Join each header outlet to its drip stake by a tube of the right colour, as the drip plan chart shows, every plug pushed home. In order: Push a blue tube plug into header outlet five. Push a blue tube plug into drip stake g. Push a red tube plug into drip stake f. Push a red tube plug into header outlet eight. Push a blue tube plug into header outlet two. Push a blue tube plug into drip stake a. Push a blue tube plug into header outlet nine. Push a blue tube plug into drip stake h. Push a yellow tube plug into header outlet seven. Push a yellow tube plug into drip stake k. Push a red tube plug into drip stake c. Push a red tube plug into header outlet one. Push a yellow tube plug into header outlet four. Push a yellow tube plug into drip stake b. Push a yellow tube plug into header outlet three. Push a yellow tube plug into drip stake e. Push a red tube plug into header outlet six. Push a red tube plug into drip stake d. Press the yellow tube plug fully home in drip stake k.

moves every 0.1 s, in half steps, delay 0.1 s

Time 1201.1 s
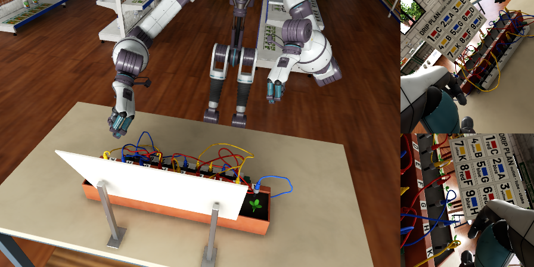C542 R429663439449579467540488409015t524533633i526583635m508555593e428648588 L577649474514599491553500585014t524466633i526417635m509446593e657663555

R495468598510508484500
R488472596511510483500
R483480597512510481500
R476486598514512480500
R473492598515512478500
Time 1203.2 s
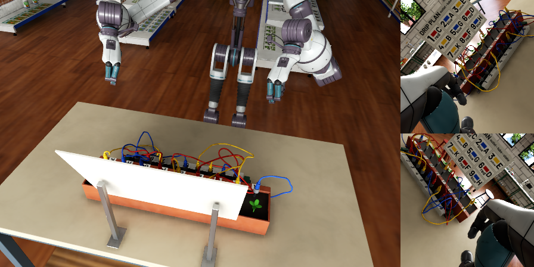C542 R418652502483598498515501401015t524533633i526583635m508555593e404643631 L577649474515598491553500585014t524466633i526417635m509446593e657663555

hold
hold
hold
hold
hold
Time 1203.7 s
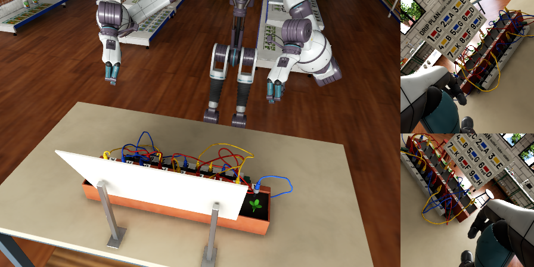C542 R417652502483598498515501401015t524533633i526583635m508555593e404643631 L577649474515598491553500585014t524466633i526417635m509446593e657663555

hold
hold
hold
hold
hold
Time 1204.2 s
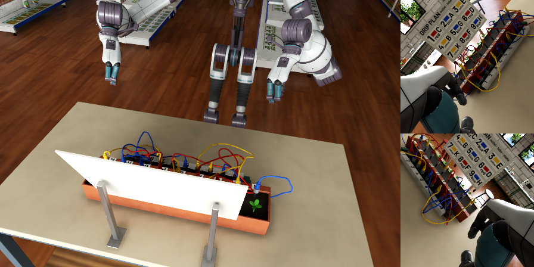C542 R417652502483598498515501401015t524533633i526583635m508555593e404643631 L577649474515598491553500585014t524466633i526417635m509446593e657663555

done
